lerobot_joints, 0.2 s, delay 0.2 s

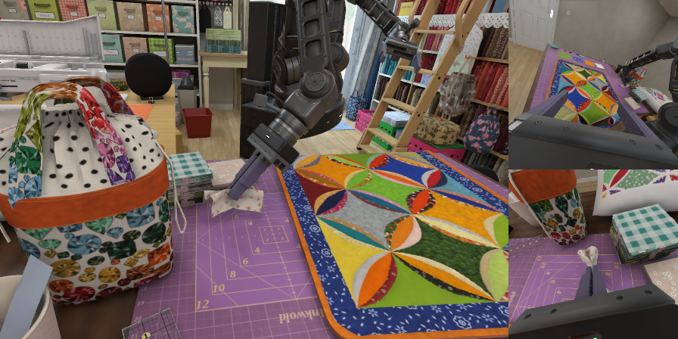R joints 34 19 -22 105 112 -45 119, 225 -714 70, -35 -56 -75, -85 53 0, 3. L joints 0 -20 -9 145 58 58 73, 353 48 281, 28 -89 -36, -91 -36 21, 110. Torso joints 512. Camera 529 -1100 375, -49 74 -46, 82 57 5
{"right_j1.pos": 34.1, "right_j2.pos": 18.7, "right_j3.pos": -22.5, "right_j4.pos": 105.3, "right_j5.pos": 111.6, "right_j6.pos": -45.5, "right_j7.pos": 118.6, "right_grip.pos": 3, "left_j1.pos": 0.2, "left_j2.pos": -19.8, "left_j3.pos": -8.7, "left_j4.pos": 145.5, "left_j5.pos": 57.7, "left_j6.pos": 57.6, "left_j7.pos": 73.2, "left_grip.pos": 100, "t1.pos": 511.7}

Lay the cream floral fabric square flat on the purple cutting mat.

{"right_j1.pos": 34.8, "right_j2.pos": 20.1, "right_j3.pos": -22.7, "right_j4.pos": 103.6, "right_j5.pos": 111.4, "right_j6.pos": -44.8, "right_j7.pos": 118.1, "right_grip.pos": 0, "left_j1.pos": 0.2, "left_j2.pos": -19.7, "left_j3.pos": -8.7, "left_j4.pos": 145.4, "left_j5.pos": 57.7, "left_j6.pos": 57.7, "left_j7.pos": 73.2, "left_grip.pos": 100, "t1.pos": 511.8}
